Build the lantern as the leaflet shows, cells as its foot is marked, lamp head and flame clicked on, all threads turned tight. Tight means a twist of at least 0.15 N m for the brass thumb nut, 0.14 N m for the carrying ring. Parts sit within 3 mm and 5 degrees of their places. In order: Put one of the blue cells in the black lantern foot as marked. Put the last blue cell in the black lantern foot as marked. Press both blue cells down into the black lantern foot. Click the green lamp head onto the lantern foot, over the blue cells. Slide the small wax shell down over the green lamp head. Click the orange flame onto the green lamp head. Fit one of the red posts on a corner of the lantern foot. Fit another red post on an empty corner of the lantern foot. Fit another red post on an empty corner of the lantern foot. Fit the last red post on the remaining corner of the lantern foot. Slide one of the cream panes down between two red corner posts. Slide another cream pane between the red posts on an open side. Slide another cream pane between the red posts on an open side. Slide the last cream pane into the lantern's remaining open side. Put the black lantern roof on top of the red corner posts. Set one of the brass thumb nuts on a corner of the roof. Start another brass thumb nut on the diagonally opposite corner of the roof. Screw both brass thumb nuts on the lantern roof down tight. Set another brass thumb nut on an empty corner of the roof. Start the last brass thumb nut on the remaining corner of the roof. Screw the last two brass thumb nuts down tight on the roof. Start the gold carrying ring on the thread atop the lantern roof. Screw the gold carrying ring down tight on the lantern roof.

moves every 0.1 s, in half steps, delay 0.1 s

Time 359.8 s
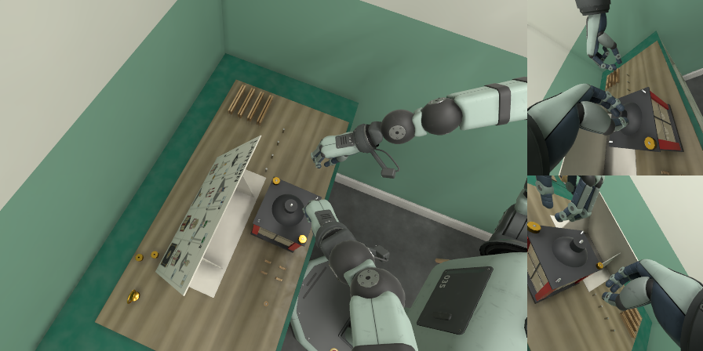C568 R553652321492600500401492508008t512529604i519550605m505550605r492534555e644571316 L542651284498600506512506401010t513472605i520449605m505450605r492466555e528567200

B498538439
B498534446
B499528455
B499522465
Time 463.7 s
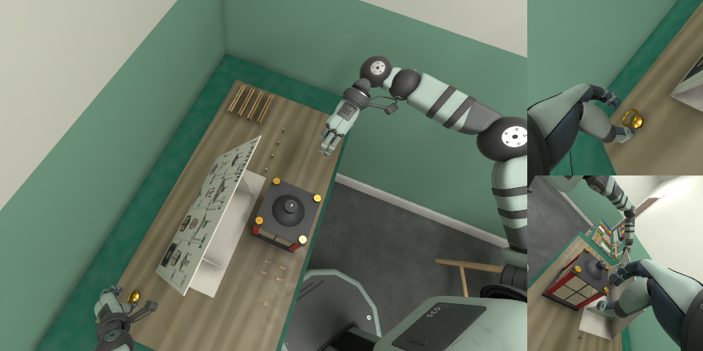C568 R554647333481595476443469424040t512513604i520565605m505565605r492534555e629604315 L423702239508599512584500446047t512490605i520431605m506431605r492466555e482613180

L506536501t500495500
L505536503500502500500t500495500i500505500m500505500
L506534501t500496500i500505500m500505500
L503528503t500496500i500505500m500505500
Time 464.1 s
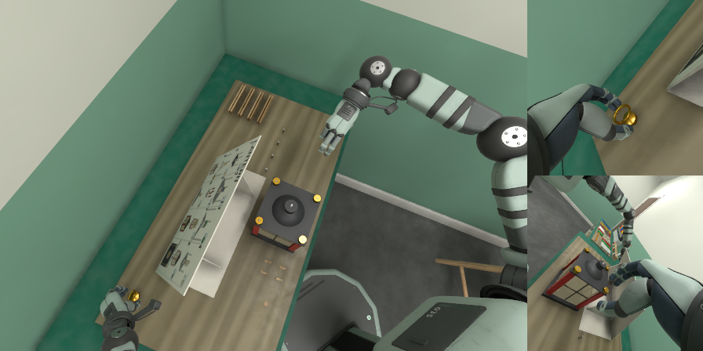C568 R554647333481595476443469424040t512513604i520565605m505565605r492534555e629604315 L423710240508599512583500445035t513485605i520437605m506437605r492466555e481617184

L504518501t500496500i500505500m500505500
L504512499t500496500i500505500m500505500
Lt500496500i500505500m500505500
L502500498t500495500i500505500m500505500
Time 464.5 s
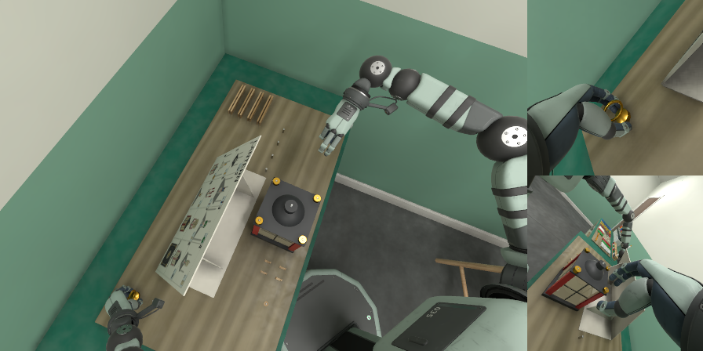C568 R554647333481595476443469424040t512513604i520565605m505565605r492534555e629604315 L423714240508599512583500445024t513480605i520443605m506443605r492466555e481619185

Lt500495500i500505500m500505500
Lt500498500i500501500m500501500
Lt500493498i500503499m499503499r500500499
Lt501487496i499505498m499505498r500500497
